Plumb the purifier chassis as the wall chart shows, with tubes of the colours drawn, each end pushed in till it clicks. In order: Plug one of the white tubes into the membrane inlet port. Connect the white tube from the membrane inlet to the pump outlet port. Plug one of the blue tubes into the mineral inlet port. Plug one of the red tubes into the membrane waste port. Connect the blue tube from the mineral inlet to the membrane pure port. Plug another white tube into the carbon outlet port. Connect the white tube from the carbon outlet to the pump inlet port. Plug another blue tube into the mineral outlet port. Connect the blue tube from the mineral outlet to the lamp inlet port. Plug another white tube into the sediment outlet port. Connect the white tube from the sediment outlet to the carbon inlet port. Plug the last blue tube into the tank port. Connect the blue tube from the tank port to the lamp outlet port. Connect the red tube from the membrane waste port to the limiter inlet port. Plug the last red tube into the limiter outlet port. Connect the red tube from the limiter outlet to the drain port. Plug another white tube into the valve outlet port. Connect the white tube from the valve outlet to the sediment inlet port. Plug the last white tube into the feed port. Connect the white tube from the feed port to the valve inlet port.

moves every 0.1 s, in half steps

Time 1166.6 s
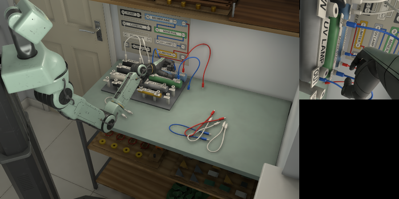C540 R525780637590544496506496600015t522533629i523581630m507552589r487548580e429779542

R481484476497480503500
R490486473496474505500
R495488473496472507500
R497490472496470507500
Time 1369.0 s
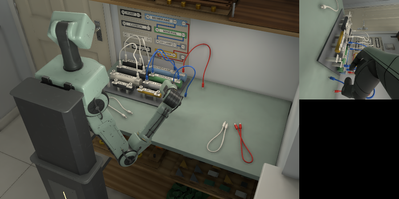C540 R524778590556562555436489576013t522533629i523579630m508552590r487548580e457797505

R522472552
R523472550
R522496541
R519522532
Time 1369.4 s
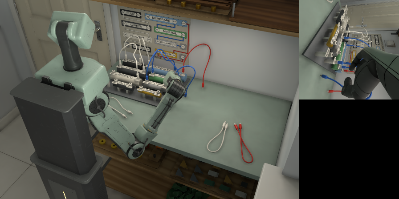C540 R529774601556562555436489576013t522533629i523579630m508552590r487548580e465794513

R512530519
R509524510
R503514503
R500506500
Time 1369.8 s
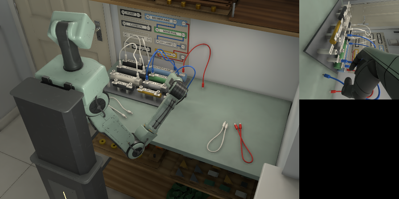C540 R531779604556562555436489576013t522533629i523579630m508552590r487548580e464794513

hold
hold
hold
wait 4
R503502499501496498500t500501500i500499500
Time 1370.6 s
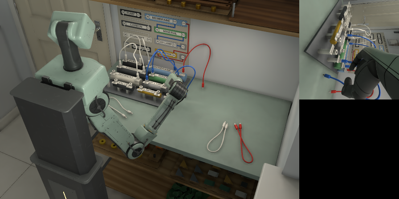C540 R531779604556562556436489576013t522534629i523579630m508552590r487548580e464794512

R505506498504490495500
R507510498504484493500t501505498i501494498m500500497r500501498
R509516499505480491500t500501500i500499500m499500500r500501500
R511520499507474492500t501504499i501496499m500500499r500500499
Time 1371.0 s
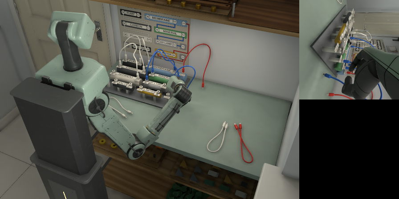C540 R533782604551556565426491566009t522536628i524576630m508552589r487549579e465794512

R513524500508472490500t500499501i500502501m500500501r500500501
R514526503510470489500m500500501
R515530505511470487500r500500501
R514534507511470487500
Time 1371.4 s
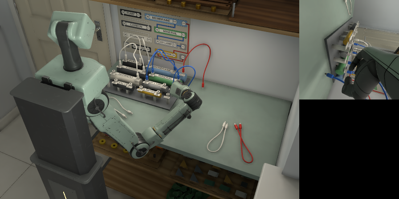C540 R535788605539546579412494547010t522536629i524577630m508552590r487549580e470792511

R514536509511470487500
R511536512512472489500
R510534514512476489500
R510530514510480491500
